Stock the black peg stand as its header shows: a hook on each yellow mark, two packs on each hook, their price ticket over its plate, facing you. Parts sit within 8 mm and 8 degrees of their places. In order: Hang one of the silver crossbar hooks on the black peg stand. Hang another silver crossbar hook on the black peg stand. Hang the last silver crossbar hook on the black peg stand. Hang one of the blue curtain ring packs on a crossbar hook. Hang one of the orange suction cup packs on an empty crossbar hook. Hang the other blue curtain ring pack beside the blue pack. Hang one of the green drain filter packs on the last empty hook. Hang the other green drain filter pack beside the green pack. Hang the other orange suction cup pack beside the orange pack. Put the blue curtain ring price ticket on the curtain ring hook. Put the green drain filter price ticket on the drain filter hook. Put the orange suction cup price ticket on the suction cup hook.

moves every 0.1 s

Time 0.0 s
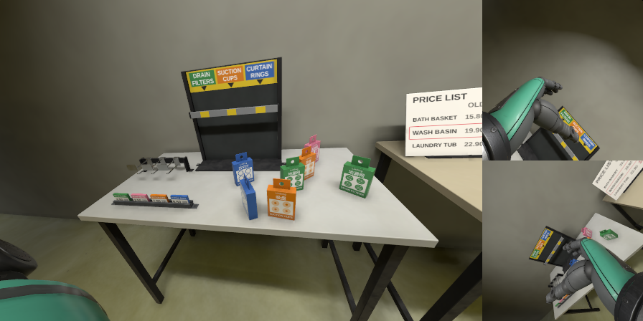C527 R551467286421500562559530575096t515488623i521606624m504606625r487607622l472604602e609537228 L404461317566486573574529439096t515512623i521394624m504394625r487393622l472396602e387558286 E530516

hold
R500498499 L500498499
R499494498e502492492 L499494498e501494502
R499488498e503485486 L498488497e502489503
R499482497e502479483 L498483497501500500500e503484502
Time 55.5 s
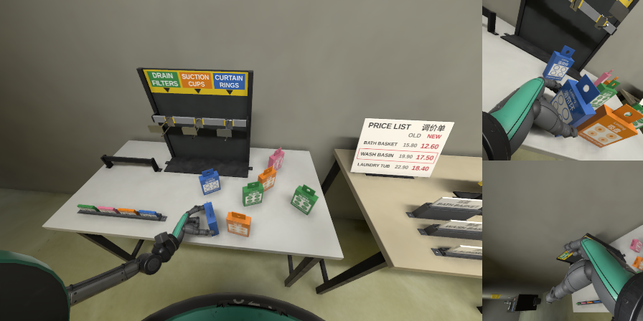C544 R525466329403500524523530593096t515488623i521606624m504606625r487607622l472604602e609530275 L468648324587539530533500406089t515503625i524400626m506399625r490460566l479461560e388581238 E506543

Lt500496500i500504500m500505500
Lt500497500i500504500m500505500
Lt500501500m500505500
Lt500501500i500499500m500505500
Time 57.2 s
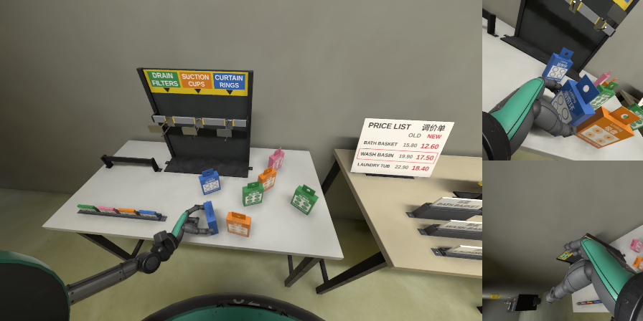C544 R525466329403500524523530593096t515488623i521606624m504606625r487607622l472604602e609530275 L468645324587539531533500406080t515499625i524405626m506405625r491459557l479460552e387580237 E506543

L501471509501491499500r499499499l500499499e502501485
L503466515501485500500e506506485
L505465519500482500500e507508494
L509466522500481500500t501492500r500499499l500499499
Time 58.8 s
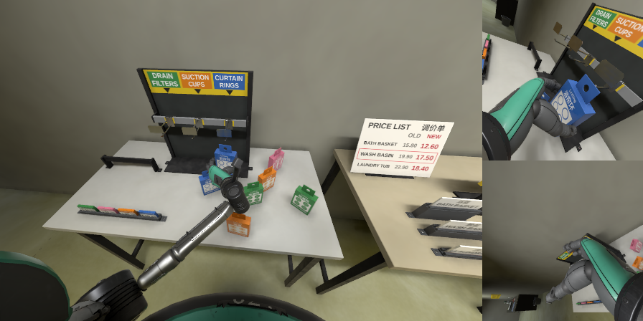C544 R525466329403500524523530593096t515488623i521606624m504606625r487607622l472604602e609530275 L483613367521537590597500477080t515500624i524405626m506405625r490458556l478458551e437605258 E506543

L493500518500486500500
L495500512500491500500
L496499507500495500500
L498499502500497500500
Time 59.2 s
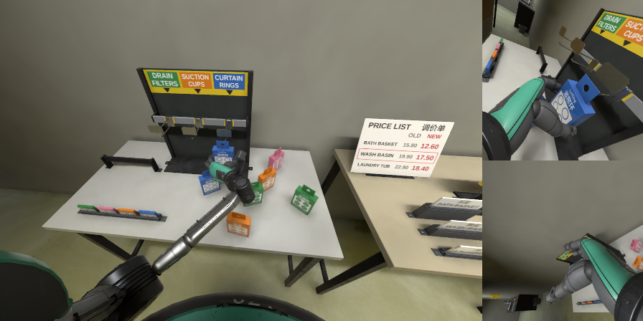C544 R525466329403500524523530593096t515488623i521606624m504606625r487607622l472604602e609530275 L481613372510537592599500489080t515500624i524405626m506405625r490458556l478458551e443603264 E506543

hold
L500500500
hold
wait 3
L502499505
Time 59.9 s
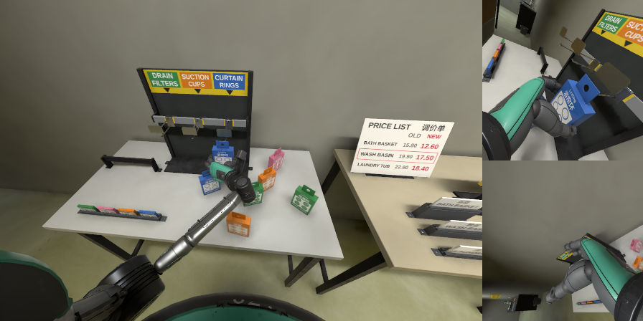C544 R525466329403500524523530593096t515488623i521606624m504606625r487607622l472604602e609530275 L481613372509537592599500490080t515500624i524405626m506405625r490458556l478458551e444603265 E506543

L504499510499500500500
L505499514
L505500514499499501500
L503501513
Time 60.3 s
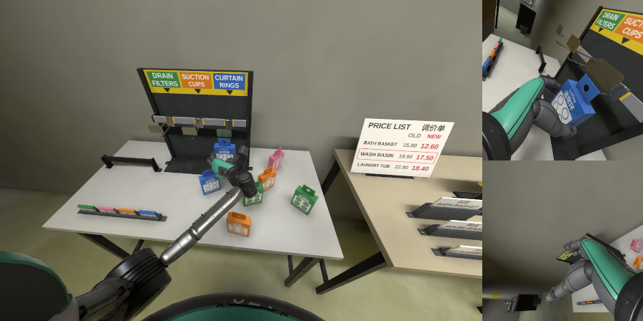C544 R525466329403500524523530593096t515488623i521606624m504606625r487607622l472604602e609530275 L483613377509538592600501490080t515500624i524405626m506405625r490458556l478458551e448601268 E506543

L502502511
L501503512
L501504514
L502502521
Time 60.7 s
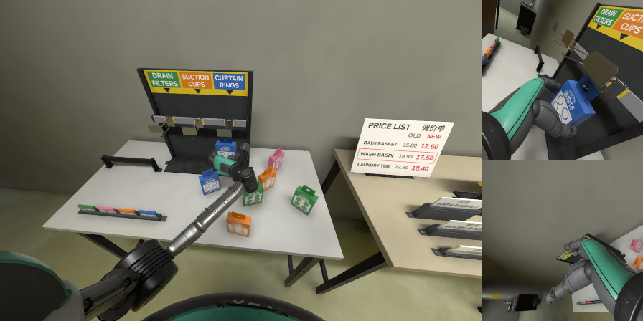C544 R525466329403500524523530593096t515488623i521606624m504606625r487607622l472604602e609530275 L484614382508538592600501491080t515500624i524405626m506405625r490458556l478458551e451599272 E506543

L503501526e509487520
L503499530e510484524
L503500530e509481525
L502501528e508479525
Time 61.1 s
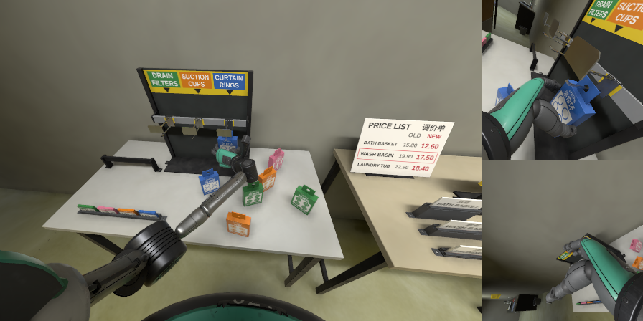C544 R525466329403500524523530593096t515488623i521606624m504606625r487607622l472604602e609530275 L485615393508538592600501491080t515500624i524405626m506405625r490458556l478458551e455593281 E506543

L501501524e507479523
L501503515e505484516
L501503507e502491509
L500502502
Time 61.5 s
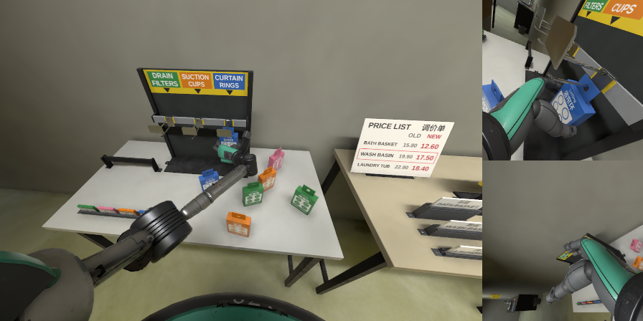C544 R525466329403500524523530593096t515488623i521606624m504606625r487607622l472604602e609530275 L486616400508538592600501491080t516500624i524405626m507405625r490458556l478458551e457586288 E506543

hold
L500501500
hold
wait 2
Lt500495501i499502500m500502500
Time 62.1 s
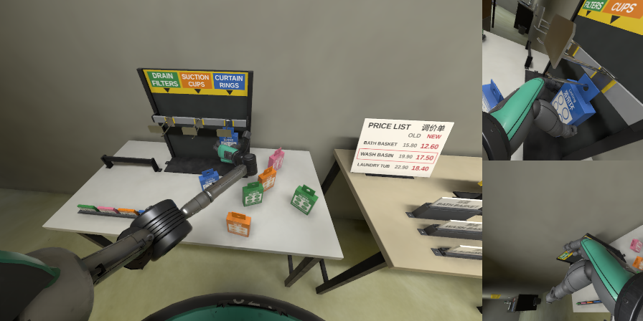C544 R525466329403500524523530593096t515488623i521606624m504606625r487607622l472604602e609530275 L486616401508538592600501491080t516500624i524405626m507405625r490458556l478458551e457586289 E506543

Lt499500500i500501500m500500501
Lt500501500i500499500m500499500
Lt500501500i500498500m500498500
Lt500502500i500497500m500498499
Lt500503500i500497500m500497500
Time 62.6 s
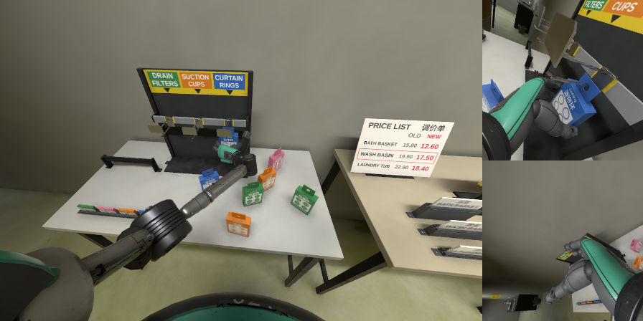C544 R525466329403500524523530593096t515488623i521606624m504606625r487607622l472604602e609530275 L485617401508538592600501491084t516502624i524402626m507403625r490458556l478458551e457586288 E506543

Lt499509499i500495500m500492500r500500503l500501503
Lt499510499m500491500r500501504
Lt499507499i500495499r500502508l501502506
Lm499497500l500501503
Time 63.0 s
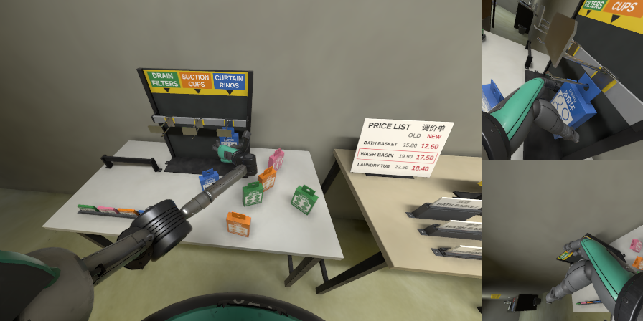C544 R525466329403500524523530593096t515488623i521606624m504606625r487607622l472604602e609530275 L485617401508538592600501491096t515512623i524397625m507394625r490459560l478460554e457586288 E506543

hold
Lr500500502l500500502
Lr500500502
hold
Ll500500502
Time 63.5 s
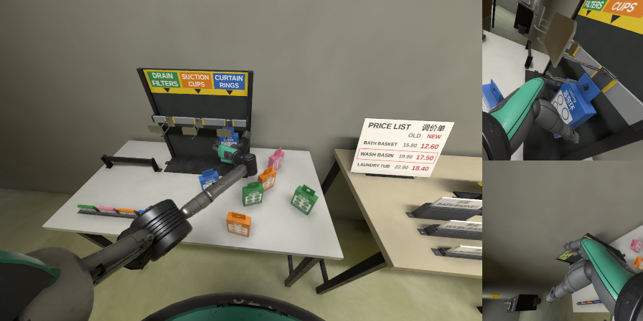C544 R525466329403500524523530593096t515488623i521606624m504606625r487607622l472604602e609530275 L486616401508538592600501491096t515512623i524395625m506393625r490460566l478460559e457586288 E506543

hold
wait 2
L499500495
L498499487l501501500
L497499475
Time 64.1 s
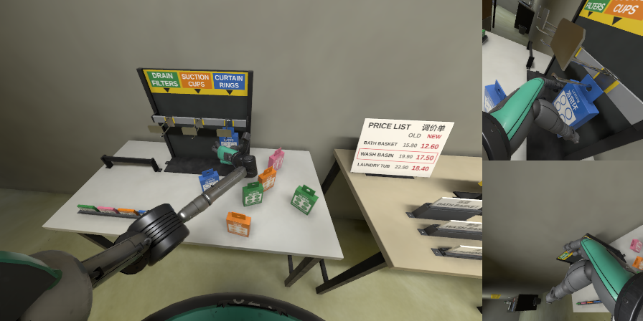C544 R525466329403500524523530593096t515488623i521606624m504606625r487607622l472604602e609530275 L485616397508538592600501491096t515512623i524395625m506393625r490460566l479461559e455588287 E506543

L496499462
L492498454500503499500e465526469
L486495451500507499500e452523466
L478494457500512500500
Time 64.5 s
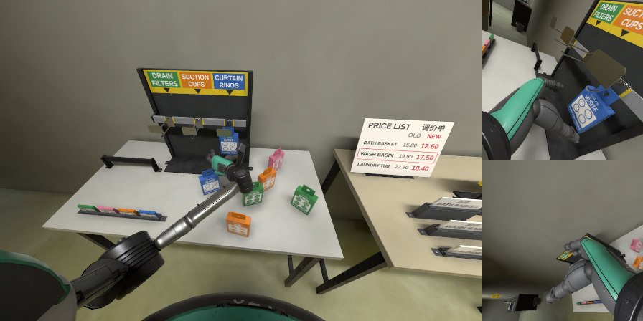C544 R525466329403500524523530593096t515488623i521606624m504606625r487607622l472604602e609530275 L481615379514539591599500485096t515512623i524395625m506393625r490460566l479461559e442598276 E506543

L471495467500517500500
L464497479501519500500
L460499487501520500500
L459502492500520500500
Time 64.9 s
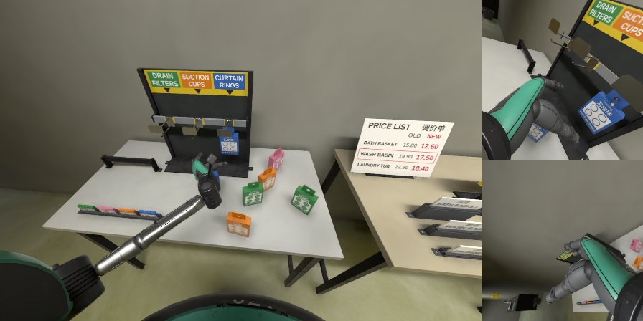C544 R525466329403500524523530593096t515488623i521606624m504606625r487607622l472604602e609530275 L468614371537538585591500460096t515512623i524395625m506393625r490460566l479461559e416597263 E506543

L457503495500520500500
L456503496500520499500
L455503496500520499500
L456502494500520499500
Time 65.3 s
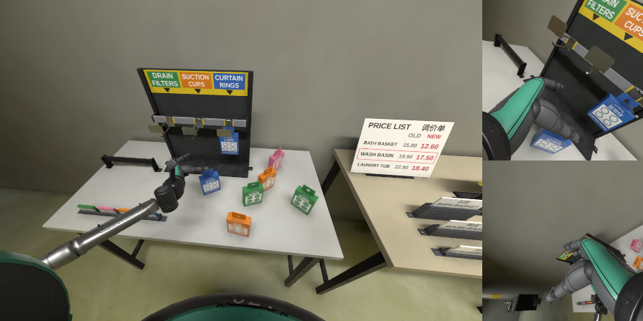C544 R525466329403500524523530593096t515488623i521606624m504606625r487607622l472604602e609530275 L451615369559538571577500436096t515512623i524395625m506393625r490460566l479461559e393584255 E506543

L456502492500520500500
L461502491500518500500
L469501491500515500500
L479501492500511500500
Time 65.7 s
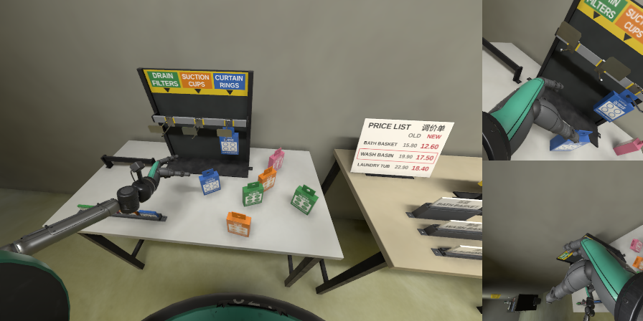C544 R525466329403500524523530593096t515488623i521606624m504606625r487607622l472604602e609530275 L437616365574538555560500420096t515512623i524395625m506393625r490460566l479461559e381570249 E506543

L487500494500506500500
L494500497500503500500
hold
hold
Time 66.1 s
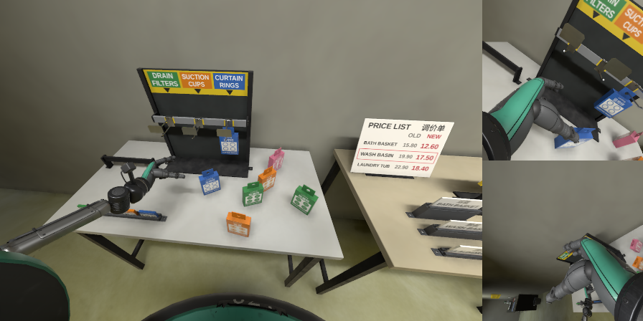C544 R525466329403500524523530593096t515488623i521606624m504606625r487607622l472604602e609530275 L435616363577538552556500417096t515512623i524395625m506393625r490460566l479461559e380569246 E506543

hold
hold
hold
L501499500
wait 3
B500501500
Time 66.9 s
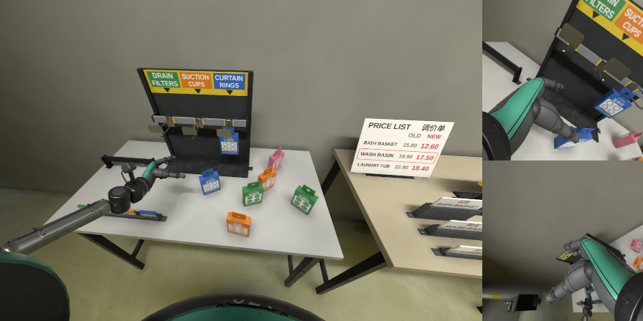C544 R525466329403500524523530593096t515488623i521606624m504606625r487607622l472604602e609530275 L435616364577538552556500417096t515512623i524395625m506393625r490460566l479461559e380569246 E506543

B501506500
B501513500
B502520500
B502527500
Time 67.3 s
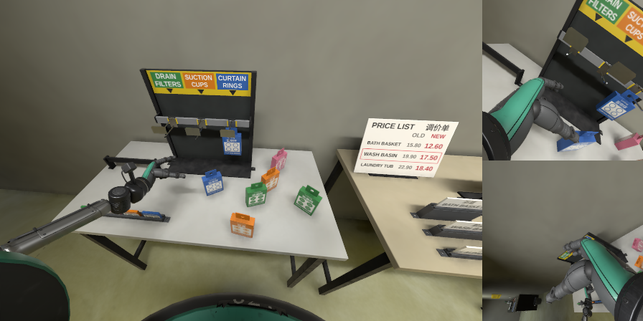C544 R525466329403500524523530593096t515488623i521606624m504606625r487607622l472604602e609530275 L435616364576538552556500417096t515512623i524395625m506393625r490460566l479461559e380569246 E506543

B503533501
B504539501
B505544501
B505550500
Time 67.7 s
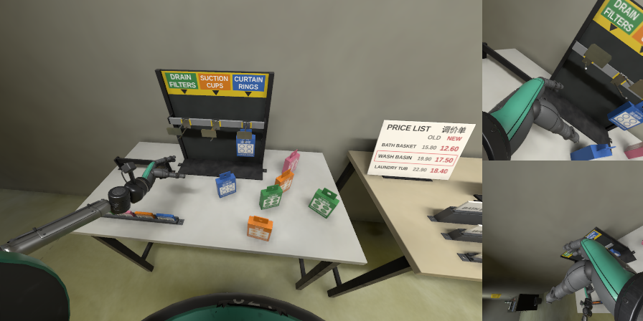C544 R525466329403500524523530593096t515488623i521606624m504606625r487607622l472604602e611530275 L435616364576538552556500417096t515512623i524395625m506393625r490460566l479461559e382569246 E506543

B505554500
B505557501
B506560501
B506562501
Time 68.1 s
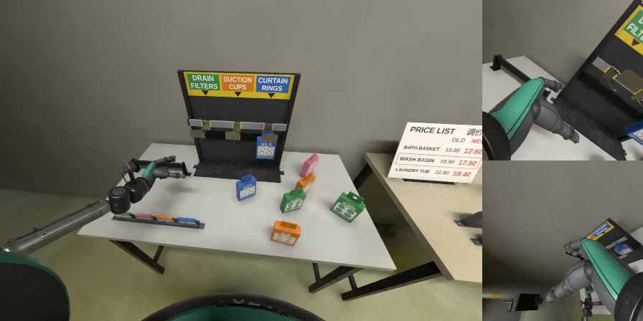C544 R525466329403500524523530593096t515488623i521606624m504606625r487607622l472604602e612530275 L435616364576538552556500417096t515512623i524395625m506393625r490460566l479461559e383569246 E506543

B506563500
B506563501
B506563501
B506563501
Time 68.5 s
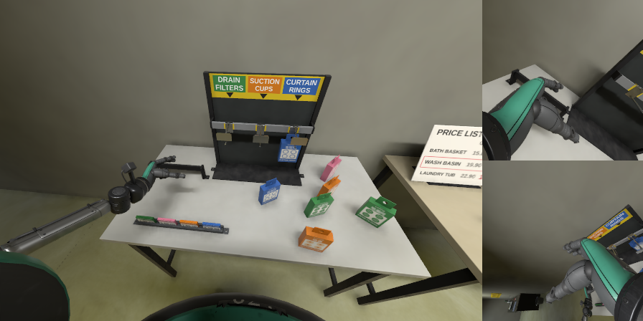C544 R525466329403500524523530593096t515488623i521606624m504606625r487607622l472604602e612530275 L435616364577538552556500417096t515512623i524395625m506393625r490460566l479461559e383569246 E506543

B506561500
B505558501
B505553501
B505549501
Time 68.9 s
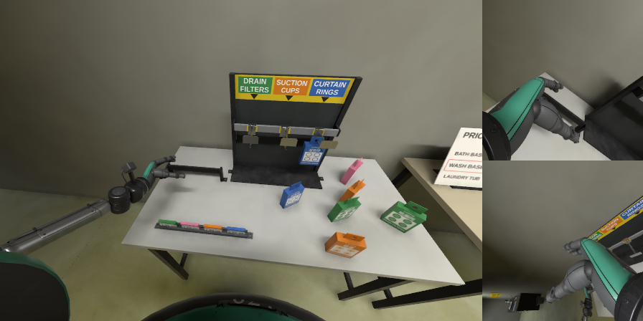C544 R524466329403500524523530593096t515488623i521606624m504606625r487607622l472604602e612530275 L435616364577538552556500417096t515512623i524395625m506393625r490460566l479461559e383569246 E506543

B505545500
B504540500
B503534500
B502527501
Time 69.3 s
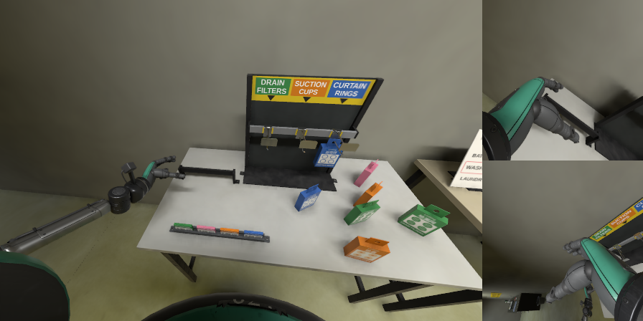C544 R524466329403500524523530593096t515488623i521606624m504606625r487607622l472604602e611530275 L435616363577538552556500417096t515512623i524395625m506393625r490460566l479461559e382569246 E506543

B502521501
B501513500
B501506500
hold
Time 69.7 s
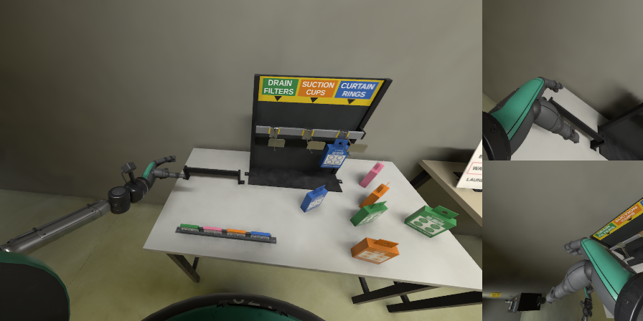C544 R524466329403500524523530593096t515488623i521606624m504606625r487607622l472604602e610530275 L435616364577538552556500417096t515512623i524395625m506393625r490460566l479461559e381569246 E506543

hold
hold
hold
hold
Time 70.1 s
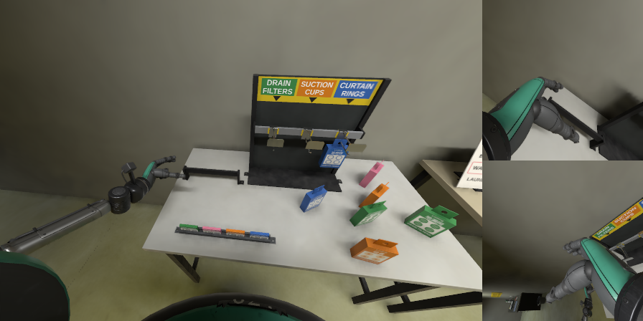C544 R525466329403500524523530593096t515488623i521606624m504606625r487607622l472604602e609530275 L435616364577538552556500417096t515512623i524395625m506393625r490460566l479461559e380569246 E506543

hold
hold
hold
hold
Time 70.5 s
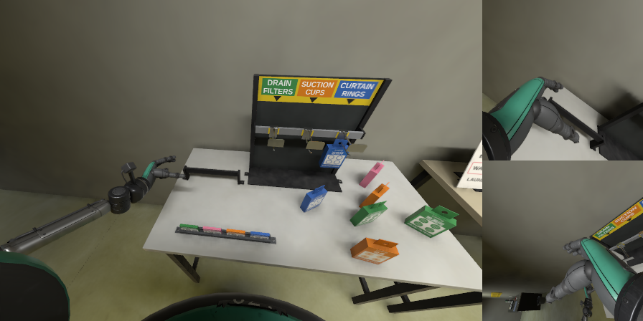C544 R525466329403500524523530593096t515488623i521606624m504606625r487607622l472604602e609530275 L435616364577538552556500417096t515512623i524395625m506393625r490460566l479461559e380569246 E506543

hold
Ri501500500m501500500r500484501l500495502
Ri502500500r500456492l502471507
Rm502500500r502437465l506442492
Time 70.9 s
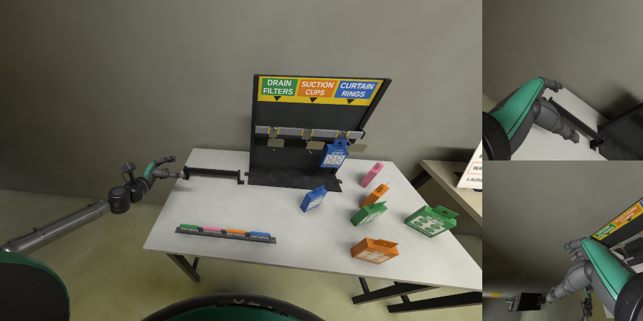C544 R525466329403500524523530593096t515488623i522605624m505606625r487576620l473587608e609530275 L435616364577538552556500417096t515512623i524395625m506393625r490460566l479461559e380569246 E506543

Ri502500500r503451448l507441464
Rr503476456l505465455
Rr501496478l501492466
Rl500500485
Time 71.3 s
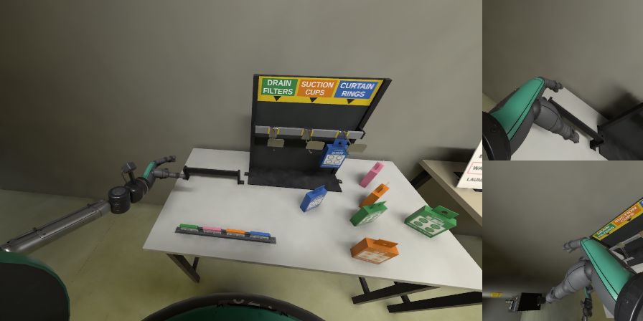C544 R525466329403500524523530593096t515488623i524605624m506606625r490539570l478539564e609530275 L435616364577538552556500417096t515512623i524395625m506393625r490460566l479461559e380569246 E506543

Rr500501496l501500494
R500503501498499501500
R500507502495497502500r500500498l500500499
R501513503491495504500r500500499
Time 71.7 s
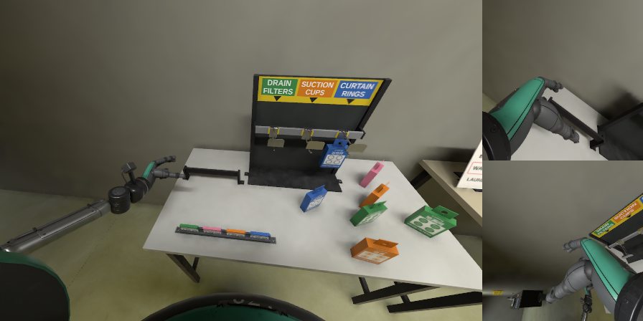C544 R525468329402499522520534592096t515488623i524605624m506606625r490540567l479539560e609531275 L435616364577538552556500417096t515512623i524395625m506393625r490460566l479461559e380569246 E506543

R501518505487493505500
R501523505485491506500
R501524504484490506500
R501525503483489507500
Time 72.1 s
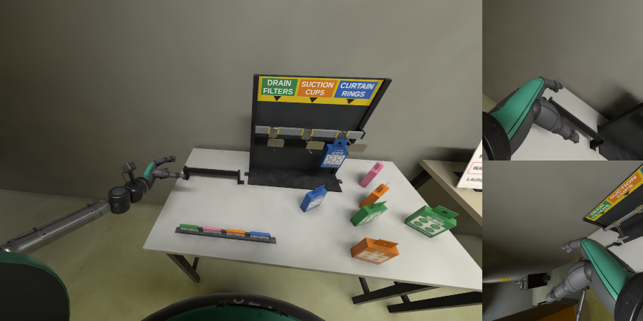C544 R525477330401494510506554584096t515488623i524605624m506606625r490540566l479539560e609536275 L435616364577538552556500417096t515512623i524395625m506393625r490460566l479461559e380569246 E506543

R501525503483489507500
R501526501483489507500
R502525500484490507500
R502525499484489508500
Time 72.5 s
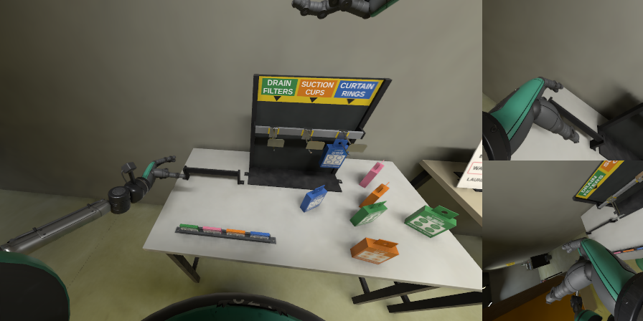C544 R525487330401485498487572569096t515488623i524605624m506606625r490540566l479539560e609544275 L435616364577538552556500417096t515512623i524395625m506393625r490460566l479461559e380569246 E506543

R502525498484489508500
R502525497484489508500
R503525496484489508500
R503524495484489508500
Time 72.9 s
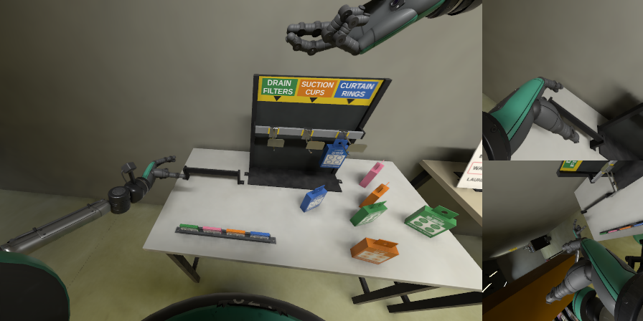C544 R527496329405471488469582548096t515488623i524605624m506606625r490540566l479539560e608552273 L435616364577538552556500417096t515512623i524395625m506393625r490460566l479461559e380569246 E506543

R504523494485489508500
R504523493485489508500
R505522493485489509500
R506522493485489510500
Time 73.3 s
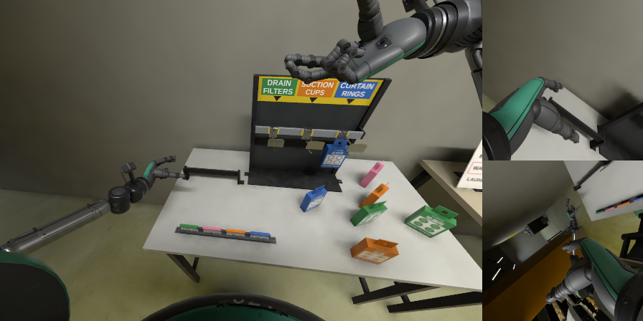C544 R529505326412457481453585524096t515488623i524605624m506606625r490540566l479539560e607561270 L435616364577538552556500417096t515512623i524395625m506393625r490460566l479461559e380569246 E506543

R506522492485489510500
R507521491485490510500
R507520491485490510500
R508520491485489510500
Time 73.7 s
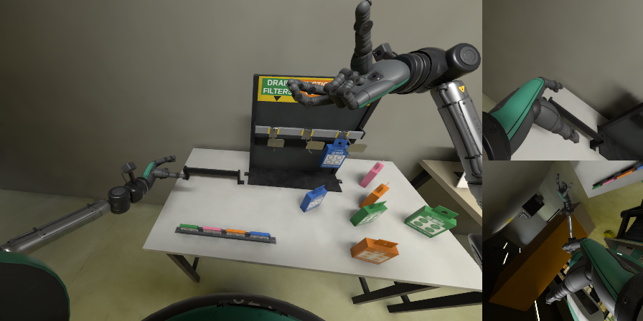C544 R532513322422441480440580499096t515488623i524605624m506606625r490540566l479539560e606569266 L435616364577538552556500417096t515512623i524395625m506393625r490460566l479461559e380569246 E506543

R509520490485489510500
R510519490485490510500
R510519490486490511500
R511518489486490512500
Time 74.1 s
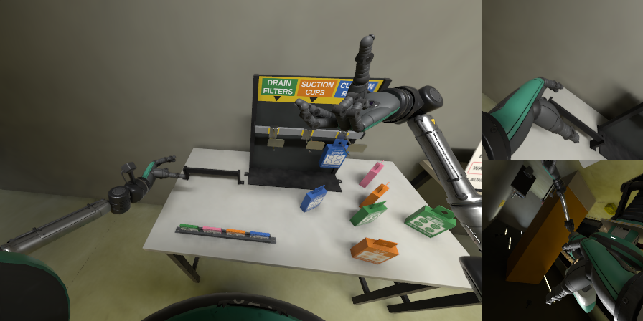C544 R537520319434426484431567474096t515488623i524605624m506606625r490540566l479539560e604577260 L435616364577538552556500417096t515512623i524395625m506393625r490460566l479461559e380569246 E506543

R511518489486490512500
R512518489486490511500
R512518490486490512500
R513517490486491512500
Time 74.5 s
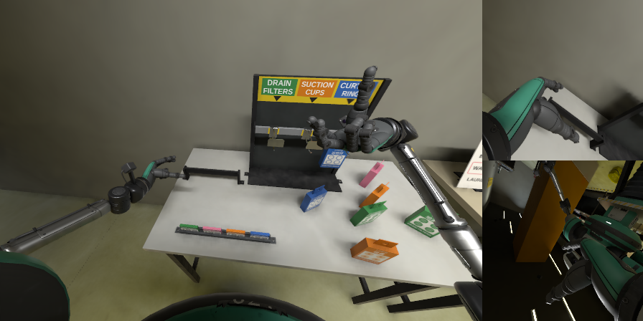C544 R542527315449414492426548452096t515488623i524605624m506606625r490540566l479539560e602584253 L435616364577538552556500417096t515512623i524395625m506393625r490460566l479461559e380569246 E506543

R514517489486491513500
R515517489486491513500
R515518489486491513500
R516517490486491513500
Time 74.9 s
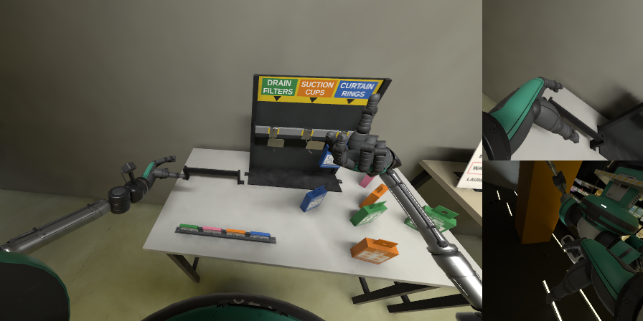C544 R549534311465406505427524436096t515488623i524605624m506606625r490540566l479539560e600590244 L435616364577538552556500417096t515512623i524395625m506393625r490460566l479461559e380569246 E506543

R516517490487491513500
R516517490487492514500
R517518490487492514500
R517518490487492514500
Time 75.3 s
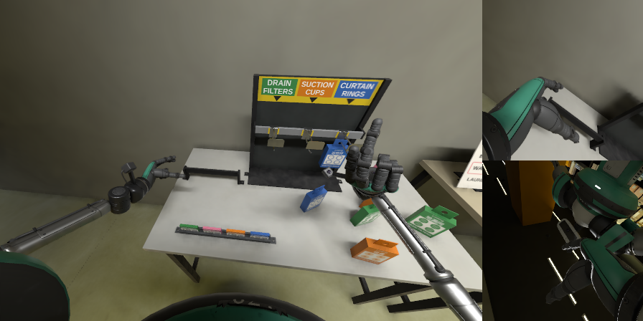C544 R556541307482404520433497426096t515488623i524605624m506606625r490540566l479539560e597594234 L435616364577538552556500417096t515512623i524395625m506393625r490460566l479461559e380569246 E506543

R518517490487492514500
R518518490487492515500
R518518490487492515500
R517519490487493515500
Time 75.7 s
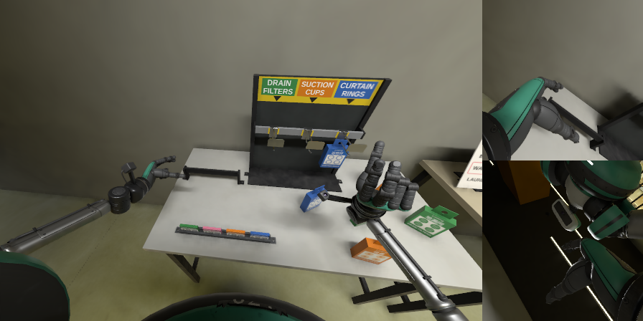C544 R564549304498407537445470422096t515488623i524605624m506606625r490540566l479539560e595596224 L435616364577538552556500417096t515512623i524395625m506393625r490460566l479461559e380569246 E506543

R518519490488493515500
R519520490488493516500
R519520490488493516500
R518521490488494516500
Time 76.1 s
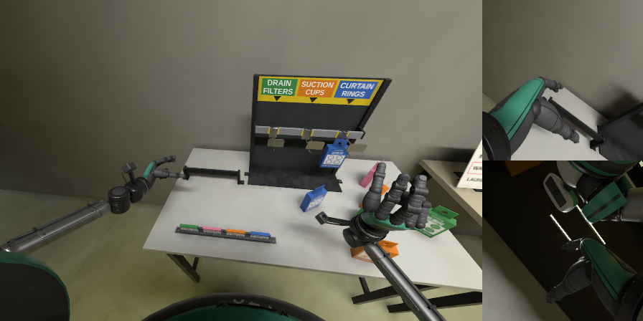C544 R573557301513416553461447425096t515488623i524605624m506606625r490540566l479539560e593596214 L435616364577538552556500417096t515512623i524395625m506393625r490460566l479461559e380569246 E506543

R518521490489494516500
R518521490489494517500
R518522490489494517500
R518523490489495517500
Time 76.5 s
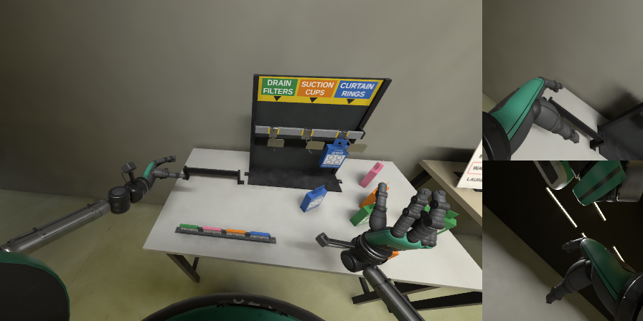C544 R580567297526430566482429432096t515488623i524605624m506606625r490540566l479539560e591595205 L435616364577538552556500417096t515512623i524395625m506393625r490460566l479461559e380569246 E506543

R517524490489495517500
R517524490489495517500
R516525490490495518500
R516526489490496518500
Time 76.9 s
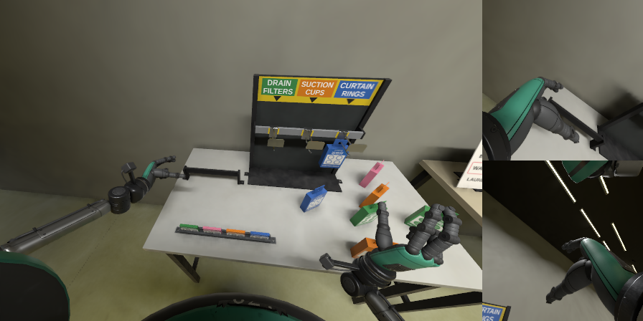C544 R588578293535448578505418443096t515488623i524605624m506606625r490540566l479539560e589592197 L435616364577538552556500417096t515512623i524395625m506393625r490460566l479461559e380569246 E506543

R515527489490496518500
R515527489491497518500e498491484
R514527489491497519500
R514527489492497519500
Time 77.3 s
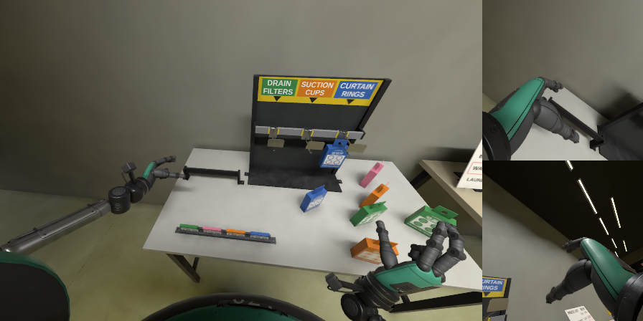C544 R594590289542468585530416454096t515488623i524605624m506606625r490540566l479539560e588589190 L435616364577538552556500417096t515512623i524395625m506393625r490460566l479461559e380569246 E506543

R513528489492497519500
R512529488492497520500
R510529488492498520500
R510530489493498520500
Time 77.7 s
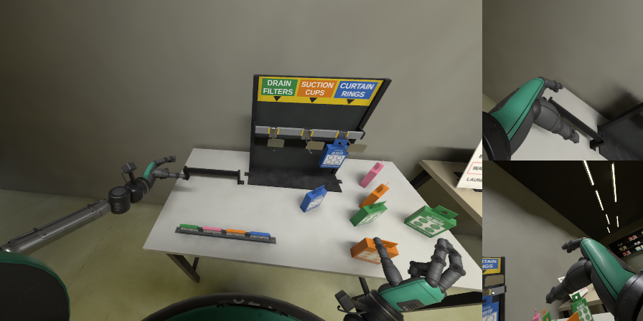C544 R599602285544489589553423464096t515488623i524605624m506606625r490540566l479539560e586585184 L435616364577538552556500417096t515512623i524395625m506393625r490460566l479461559e380569246 E506543

R509530489493499520500
R508530489493499520500
R507530490494499520500e500492491
R506530491495499520500e501493494
